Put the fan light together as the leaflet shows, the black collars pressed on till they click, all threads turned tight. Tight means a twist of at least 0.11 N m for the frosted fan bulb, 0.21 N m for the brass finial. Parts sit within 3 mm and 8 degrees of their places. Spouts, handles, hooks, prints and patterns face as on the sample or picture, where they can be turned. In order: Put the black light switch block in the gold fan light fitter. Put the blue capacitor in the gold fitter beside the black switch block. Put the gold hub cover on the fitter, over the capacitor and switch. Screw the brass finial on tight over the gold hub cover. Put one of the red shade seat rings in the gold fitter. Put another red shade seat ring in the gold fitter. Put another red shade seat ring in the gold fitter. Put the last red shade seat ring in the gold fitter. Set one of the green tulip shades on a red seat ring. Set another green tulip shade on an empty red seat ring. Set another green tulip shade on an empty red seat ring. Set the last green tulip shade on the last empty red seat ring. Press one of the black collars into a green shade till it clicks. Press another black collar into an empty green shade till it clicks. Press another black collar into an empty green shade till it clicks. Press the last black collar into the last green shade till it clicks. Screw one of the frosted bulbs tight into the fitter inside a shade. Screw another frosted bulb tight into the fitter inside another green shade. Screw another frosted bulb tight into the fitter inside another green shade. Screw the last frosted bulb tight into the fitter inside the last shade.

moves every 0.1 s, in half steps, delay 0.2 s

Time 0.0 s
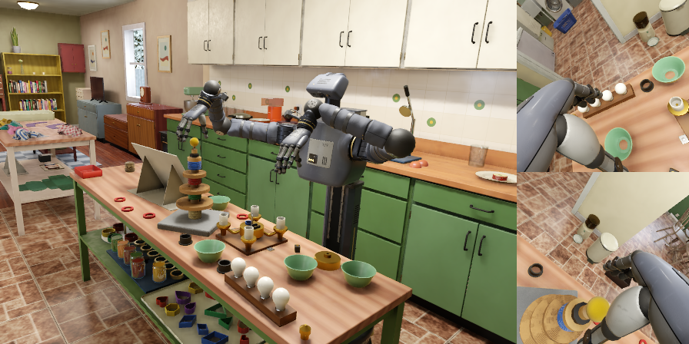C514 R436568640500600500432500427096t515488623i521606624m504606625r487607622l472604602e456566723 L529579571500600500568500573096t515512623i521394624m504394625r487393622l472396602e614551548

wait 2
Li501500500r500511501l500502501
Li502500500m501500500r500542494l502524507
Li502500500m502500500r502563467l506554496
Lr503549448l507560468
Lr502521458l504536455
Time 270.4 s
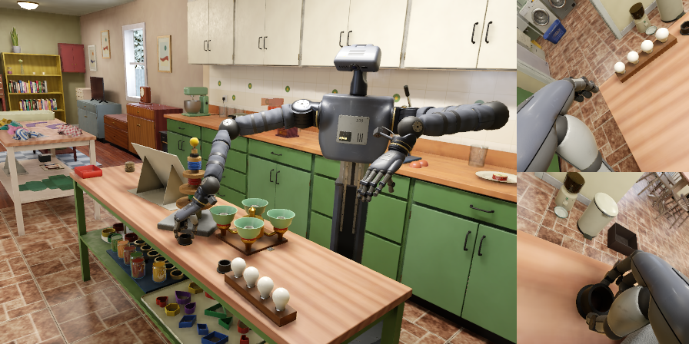C514 R434658594500600501408500462024t515520624i515574625m507544564r490541557l479541552e470562668 L592585522500600500581500558096t515522617i521384618m504383619r488383616l472388597e689527558

R502476498498498500500
R506452496498492500500
R512434494500486500500
R526420489500480500500
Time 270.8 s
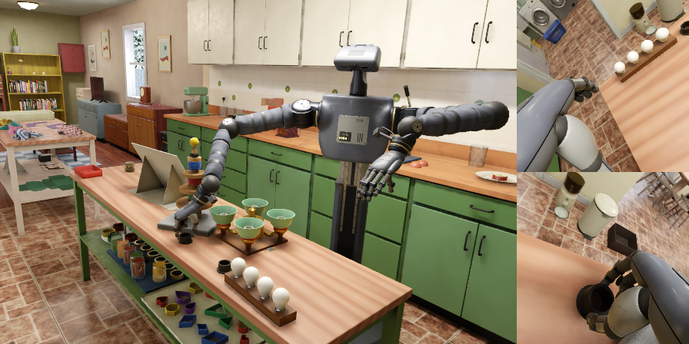C514 R435656593500600500408500461024t515520624i515574625m507545562r490542556l478542551e469561669 L592586522500600500581500558096t515522617i521384618m504383619r488383616l472388597e689527558

R542414488500476500500
R556414490500474500500 L500500500
R566420493500472500500
R574430497500470500500
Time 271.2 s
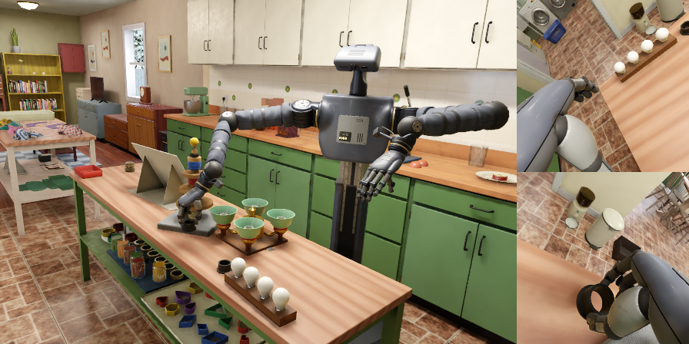C514 R440640592500600500414500449025t515520624i515574625m507545562r490543556l478542551e468554676 L592586522500600500581500558096t515522617i521384618m504383619r488383616l472388597e689527558

R582440499500468498500
R588450503502466498500
R592458506500466500500
R592468510500466500500
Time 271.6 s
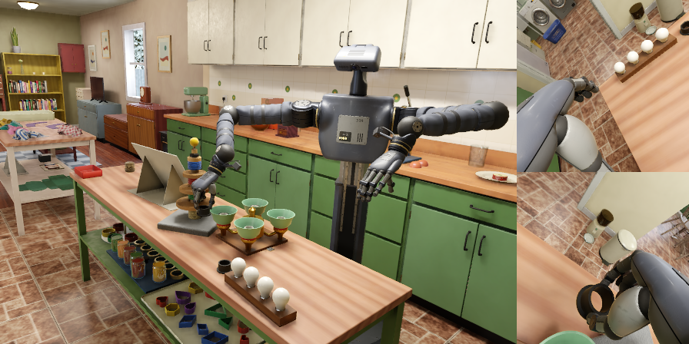C514 R455625591500600500427499431025t515520624i515574625m507545562r490543556l478542551e468549684 L592586522500600500581500558096t515522617i521384618m504383619r488383616l472388597e688527558

R593476512500464498500
R591486512502464498500
R591492512500466498500
R587498515500466500500
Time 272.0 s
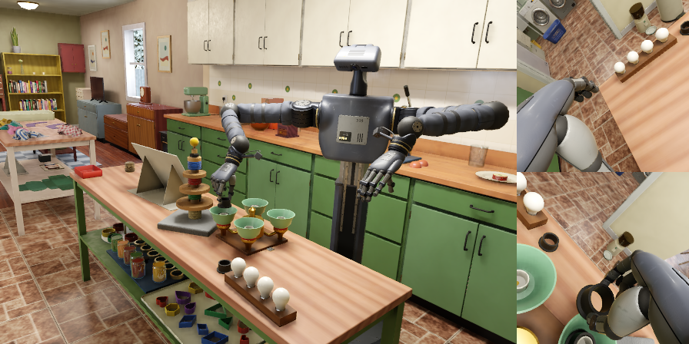C514 R475617593499600500447499415025t515520624i515574625m507545562r490543556l478542551e469547690 L592586522500600500581500558096t515522617i521384618m504383619r488383616l472388597e688527558

R583502517500464500500
R581506517500464498500
R579510517500464498500
R577516517500464500500
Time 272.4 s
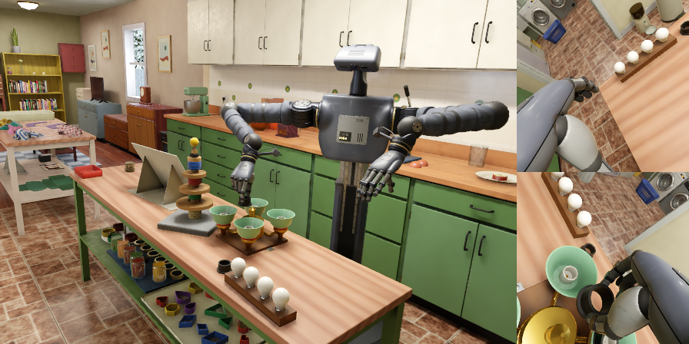C514 R494616596499600500471500404025t515520624i515574625m507545562r490543556l478542551e470547691 L592586522500600500581500558096t515522617i521384618m504383619r488383616l472388597e688527558

R573518517500464500500
R569520517502466498500
R567522515500466498500
R561524516500468500500e497510476
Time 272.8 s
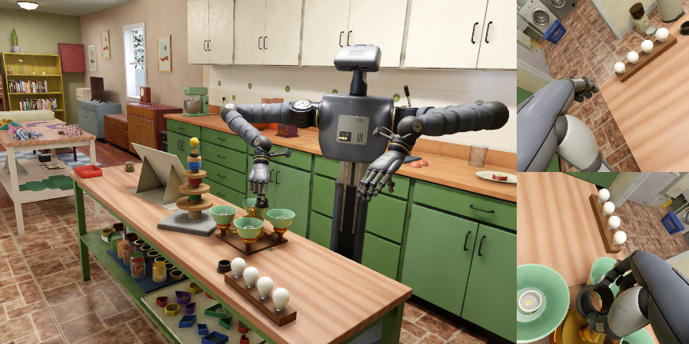C514 R510619600499600500497500400025t515520624i515574625m507545562r490543556l478542551e469548690 L592586522500600500581500558096t515522617i521384618m504383619r488383616l472388597e689527558

R553524516500470500500e497506476
R540520510500476500500
R528518509500482500500
R516518505500490498500
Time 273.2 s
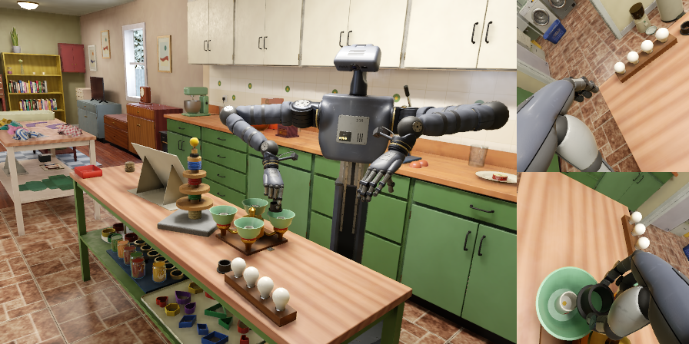C514 R523624603499600500521500402025t515520624i515574625m507545562r490543556l478542551e469550685 L592586522500600500581500558096t515522617i521384618m504383619r488383616l472388597e689527558

R508518504500496498500
R504512502
hold
hold
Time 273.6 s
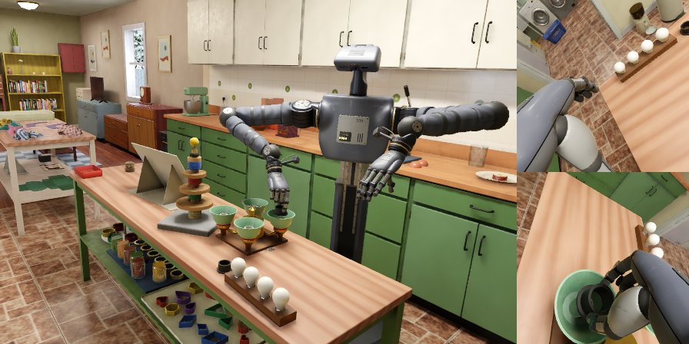C514 R527628604500600500530500405025t515520624i515574625m507545562r490543556l478542551e469552683 L592586522500600500581500558096t515522617i521384618m504383619r488383616l472388597e689527558

hold
R500502500
R500506500
R500510500
R500512500502500500500
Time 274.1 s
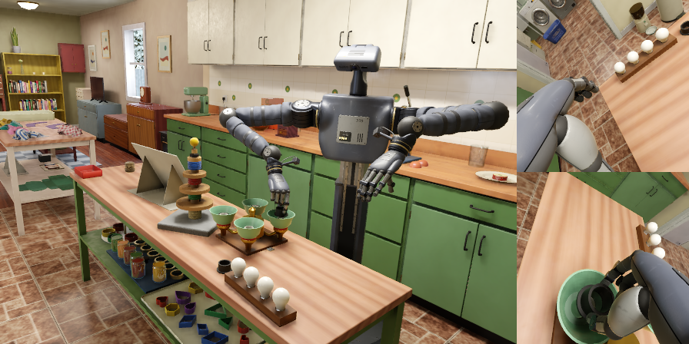C514 R528629604500600500530500405025t515520624i515574625m507545562r490543556l478542551e469552683 L592586522500600500581500558096t515522617i521384618m504383619r488383616l472388597e689527558

R500512502
R500512502
R500510502
R500510500
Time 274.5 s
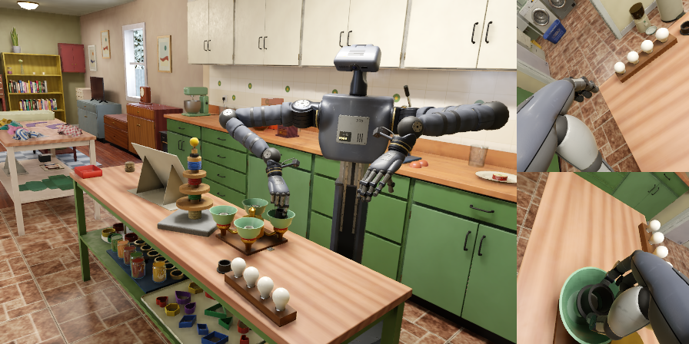C514 R527632604500600501530501405025t515520624i515574625m507545562r490543556l478542551e468553682 L592586522500600500581500558096t515522617i521384618m504383619r488383616l472388597e689527558

R500512500
R500512500
R500510500
R500510500
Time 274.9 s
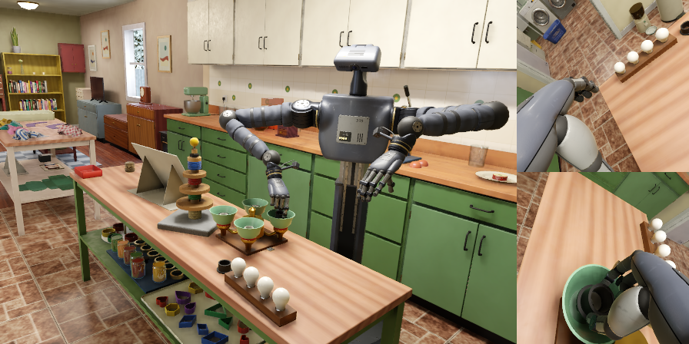C514 R527634604500600501530501405025t515520624i515574625m507545562r490543556l478542551e469554681 L592586522500600500581500558096t515522617i521384618m504383619r488383616l472388597e689527558

R500512500
R500512500
R500512500
R500512502
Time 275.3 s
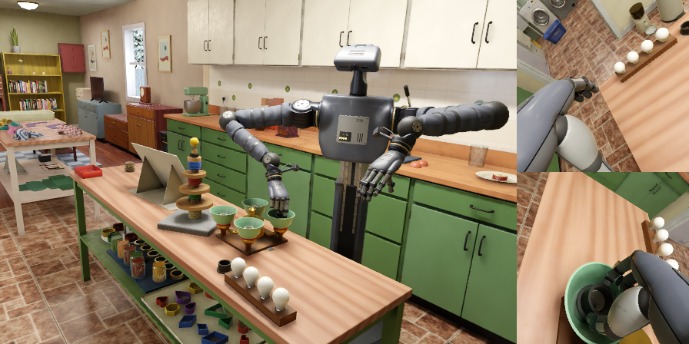C514 R527637604500600501530500405025t515520624i515574625m507545562r490543556l478542551e469555680 L592586522500600500581500558096t515522617i521384618m504383619r488383616l472388597e689527558

R500510500
R500510500
R500508500
hold
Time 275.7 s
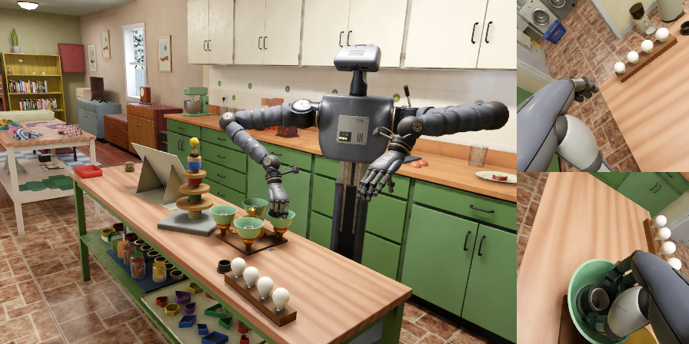C514 R527639604500600501530501404025t515520624i515574625m507545562r490543556l478542551e469556680 L592586522500600500581500558096t515522617i521384618m504383619r488383616l472388597e689527558

R500502500
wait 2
Rt501527492i504473492m500500502r500500501
R500504500t504543483i507458482l500500501
R500508500t506550477i508452476
R500512500t506550476i508451475m500500499r500501499l500500499
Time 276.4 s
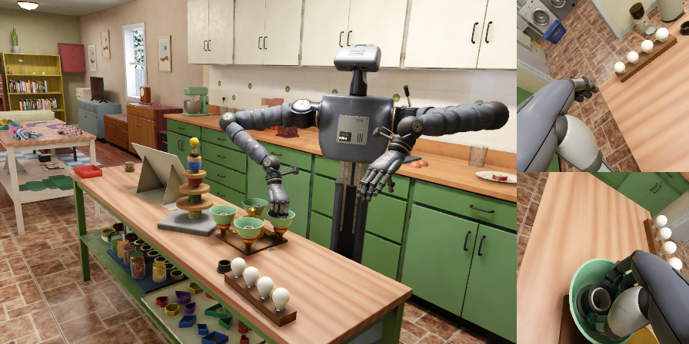C514 R527640604500600500530500405024t514521624i515574625m507545563r490542557l478542551e469557679 L592586522500600500581500558096t515522617i521384618m504383619r488383616l472388597e689527558

R498518500l500500499
R498524498t507548477
R498528496t508548476
R498530496
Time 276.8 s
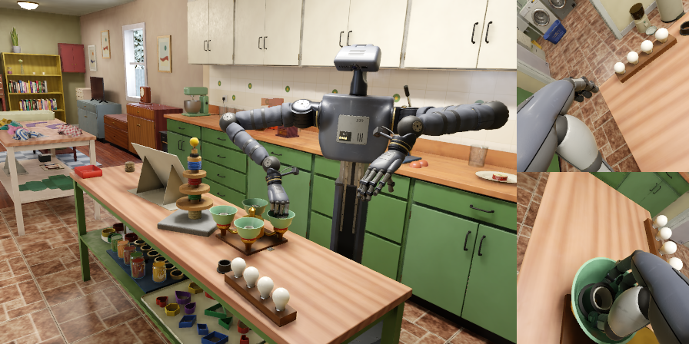C514 R528640605500600500530500405022t513523624i515575624m507545563r490543556l478542551e469557679 L592585523500600500581500558096t515522617i521384618m504383619r488383616l472388597e688527558

R498530496
hold
R498526498i508452477
hold
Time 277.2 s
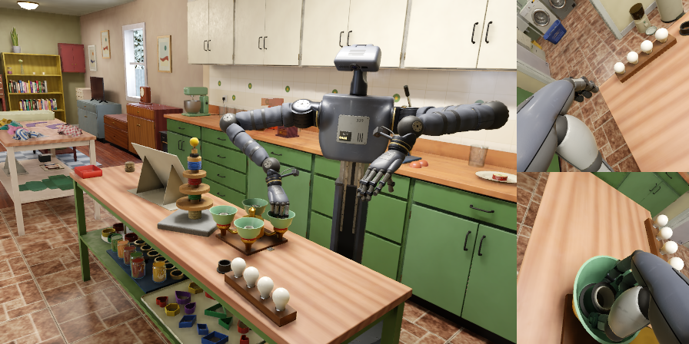C514 R528642605500600500530499405022t512522624i515574624m507545563r490543556l478542551e469558679 L592585523500600500581500558096t515522617i521384618m504383619r488383616l472388597e688527558

hold
R498518496
R498512498
R498506496
R498502496
R498500496
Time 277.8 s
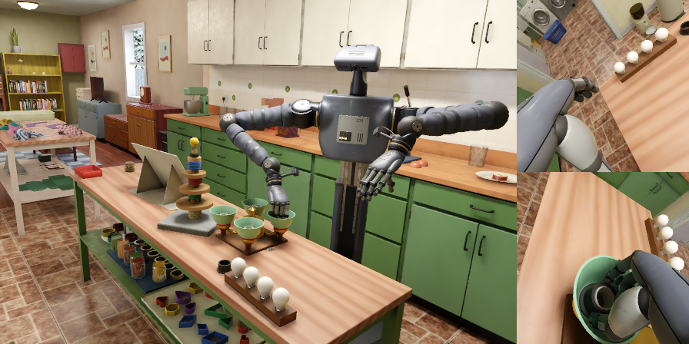C514 R528641605500600500530500405022t512522624i515574624m507545563r490543556l478542551e469558679 L592585522500600500581500558096t515522617i521384618m504383619r488383616l472388597e689527558

R498498496
hold
R500496496500500502500
hold
hold
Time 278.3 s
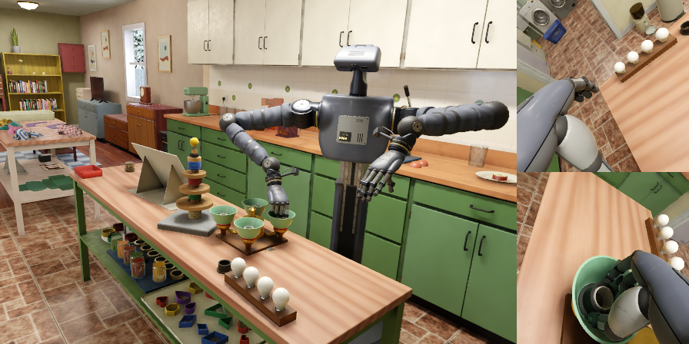C514 R527641605500600501530500405022t513522624i515574624m507545563r490543556l478542551e469557679 L592585522500600500581500558096t515522617i521384618m504383619r488383616l472388597e689527558

R500500500
hold
hold
hold
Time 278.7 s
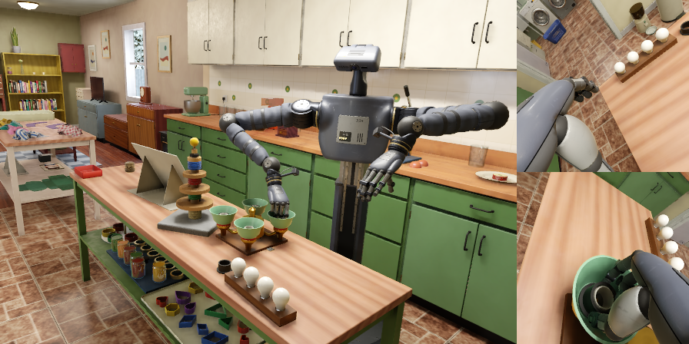C514 R527641605500600500530500405022t513523624i515575624m507545563r490543556l478542551e469558679 L592585522500600500581500558096t515522617i521384618m504383619r488383616l472388597e689527558

R500500500500500500500
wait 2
Rt507547477i508450477
Rt507546479i507452479
R500498498t503524493i503475494
R500496496t500499500i499500500
R500496496t500499500i499502500
Rt500499500i500503500
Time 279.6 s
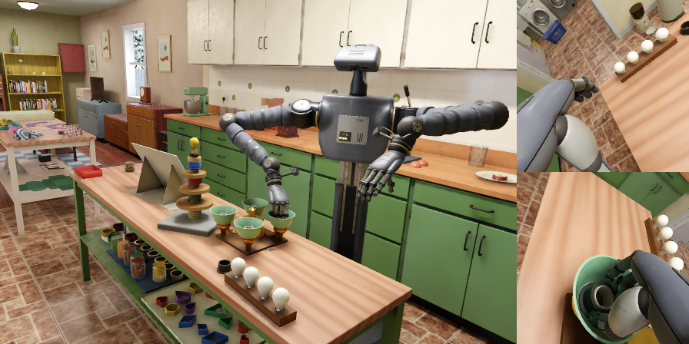C514 R527641605500600500530500405022t513523624i516575624m507545563r490543556l478542551e469557680 L592585522500600500581500558096t515522617i521384618m504383619r488383616l472388597e689527558

Rt500498499i500505500
hold
Ri500505500
Ri500506500
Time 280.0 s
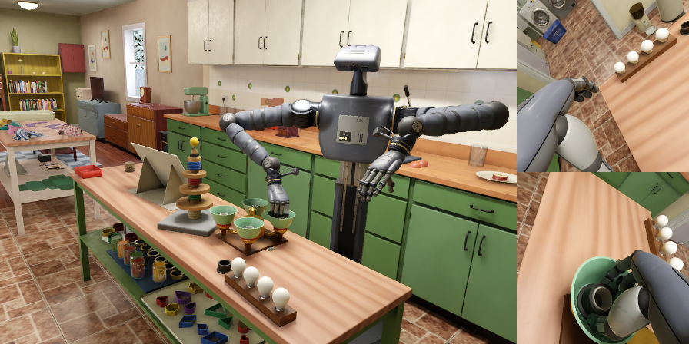C514 R527640605500600500530500405026t513520624i516576624m507545563r490543556l478542551e469557679 L592585522500600500581500558096t515522617i521384618m504383619r488383616l472388597e689527558

Rt500498500i499507500
hold
R500500498i499508500
Rt500497499
R500500498i500509499
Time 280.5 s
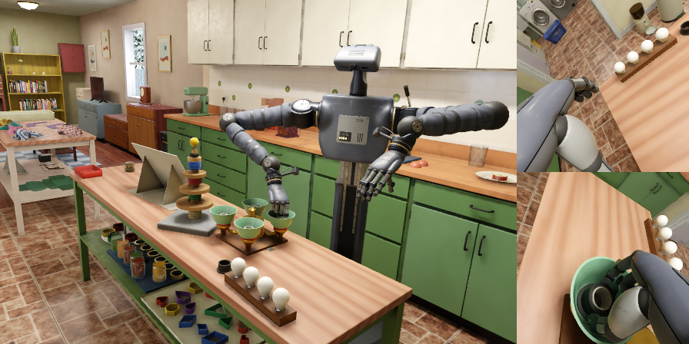C514 R527640605500600500530500405026t513520623i515577624m507545563r490543556l478542551e469557679 L592585522500600500581500558096t515522617i521384618m504383619r488383616l472388597e689527558

Rt500497499
R500492500i500510500
R500482500t500495500i499512500m500500501
R500470498t501487500i499516500m500499505r500500503l500500503
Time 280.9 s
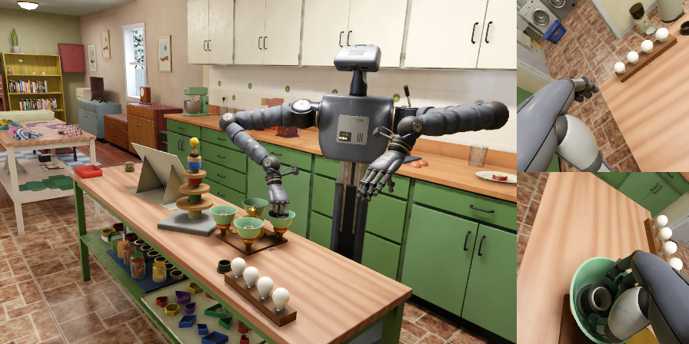C514 R527640604500600500530500405027t513519623i515577624m507545563r490543556l478542551e469557679 L592585522500600500581500558096t515522617i521384618m504383619r488383616l472388597e689527558

R500462496t502492502i500514500m500498507r500498506l501498505
R491462482500502500500t502497502i500512500m500499507r500499504l500499503
R478468461500504500500t501502501m500500506r500498505l501498505
R459474438500508500500
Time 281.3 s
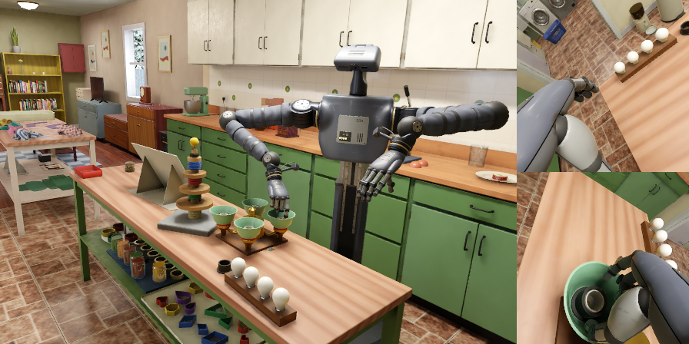C514 R527634604500600500530500405043t514509623i515591625m507544568r490542559l478541554e469555681 L592585522500600500581500558096t515522617i521384618m504383619r488383616l472388597e689527558

R447480422502510500500i500498500r500498503
R441482418500512500500i500489501m500500501r500500502l500500502
R439482418500514500500i500487501r500500502l500500501
R437484420500516500500i500490500
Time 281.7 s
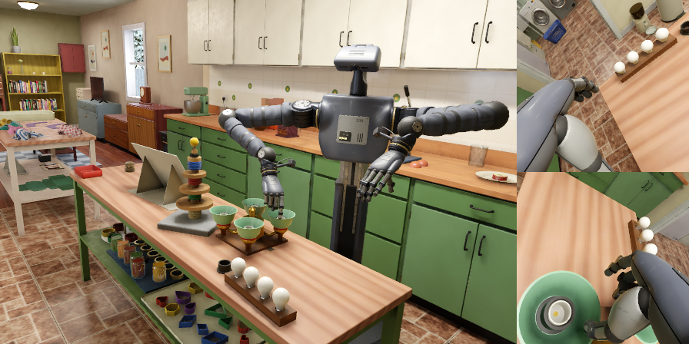C514 R520629593500600501525501403044t515511624i515597624m507544573r490540564l479539559e468553677 L592586522500600500581500558096t515522617i521384618m504383619r488383616l472388597e689527558

R433484421498516500500i500495500e500494456
R431488421498518500500e502496454
R431490421500520502500e504498450
R431500425500524502500
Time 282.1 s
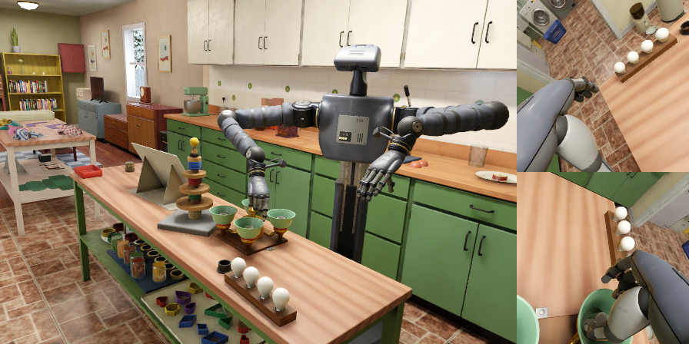C514 R506625575500600501515501401037t515511624i515583625m507544574r490540566l479539560e468553668 L592585522500600500581500558096t515522617i521384618m504383619r488383616l472388597e689527558

R431510427498524500500
R433526429498526500500
R437542432500528502500
R446562442500530502500
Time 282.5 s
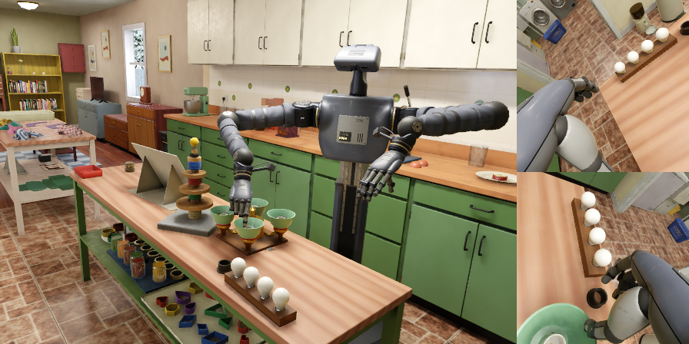C514 R491625559500600501498501400037t515511624i515582625m507544574r490540566l479539560e469554657 L592586522500600500581500558096t515522617i521384618m504383619r488383616l472388597e689527558

R458578454498530502500
R473580469498528502500
R485572483498526502500
R494556492498520502500
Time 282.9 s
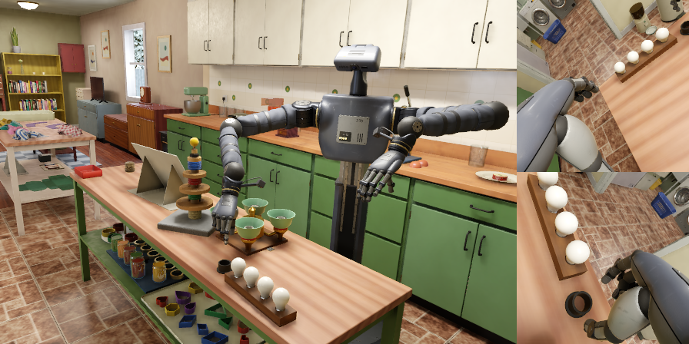C514 R480637546500600501477501403037t515511624i515582625m507544574r490540566l479539560e474561644 L592586522500600500581500558096t515522617i521384618m504383619r488383616l472388597e689527558

R498542498500514500500
R500524500500508500500
R500510500
hold
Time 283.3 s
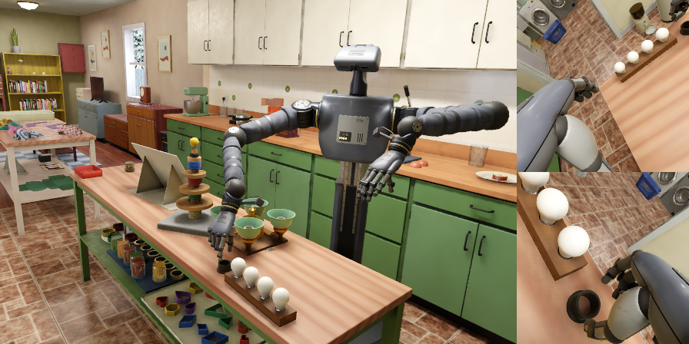C514 R477649543500600500463500407037t515511624i515582625m507544574r490540566l479539560e478568639 L592586522500600500581500558096t515522617i521384618m504383619r488383616l472388597e689527558

hold
R500500500
R500508500
R500518500
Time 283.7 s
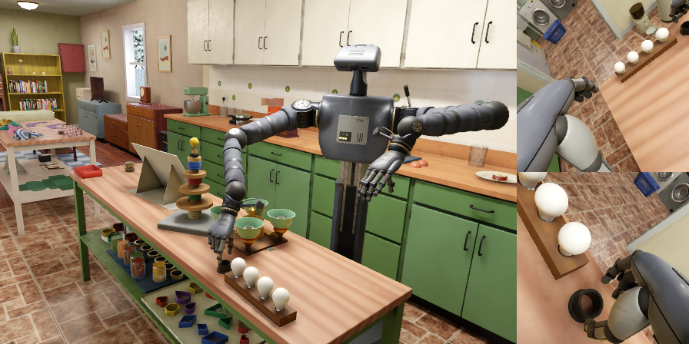C514 R477651543500600500462500408037t515511624i515582625m507544574r490540566l479539560e479569639 L592586522500600500581500558096t515522617i521384618m504383619r488383616l472388597e689527558

R500526502
R500528502t500503500i500496500
R500524502t500504500i500495500
R500516500t500504500i500495500
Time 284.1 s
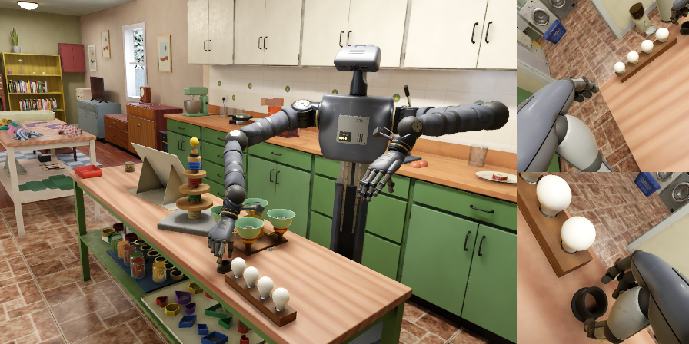C514 R477655543500600500462500408037t515511624i515582625m507544574r490540566l479539560e480570638 L592586522500600500581500558096t515522617i521384618m504383619r488383616l472388597e689527558

R500510500t500504500i500495500
R500504500t500504500i500495500
Rt500504500i500495500
R500500500t500499500i500499500
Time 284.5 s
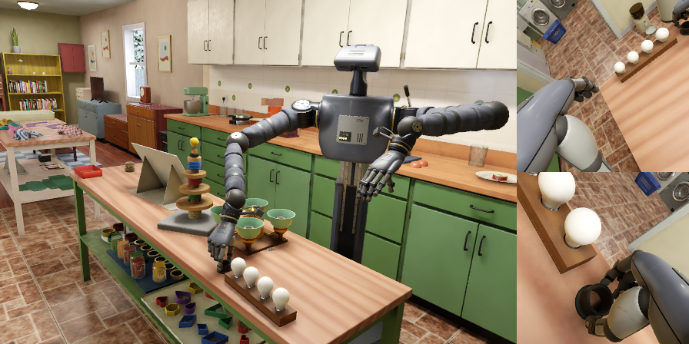C514 R477658543500600500462500408028t515516624i515575625m507544574r490540566l479539560e481572637 L592586522500600500581500558096t515522617i521384618m504383619r488383616l472388597e689527558

Rt501504500i501495500r500500499
Rt501510499i501490498m500500497r500500497l501500498
Rt501515498i501487497
Rm500500497r500500497l501500497
Rt501516497i501486497m500500497r500500497
Ri502486497m500500497r500500497l501500497
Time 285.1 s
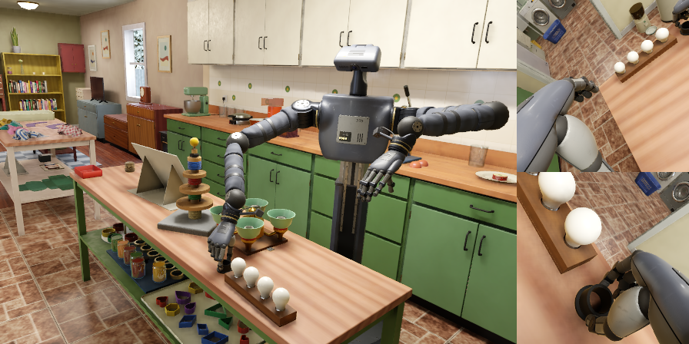C514 R477658543500600500462500408025t515518624i515572625m507544572r490540564l479539558e481572637 L592586522500600500581500558096t515522617i521384618m504383619r488383616l472388597e689527558

Rm500500497r500500497
R500488502m500500497r500500497l500500498
R500472502m500500497l500500498
R502448506
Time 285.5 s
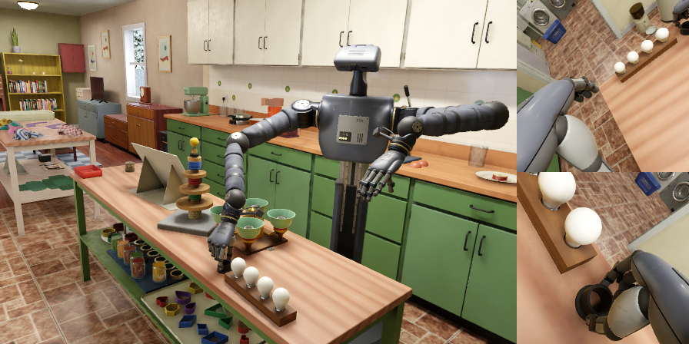C514 R477658543500600500462500408024t515519624i515572625m507544568r491540560l480539555e481572637 L592586522500600500581500558096t515522617i521384618m504383619r488383616l472388597e689527558

R507428514m500500497r499501498l500501498
R511410522
R515402531
R524404543m500501499r500502499l500501499
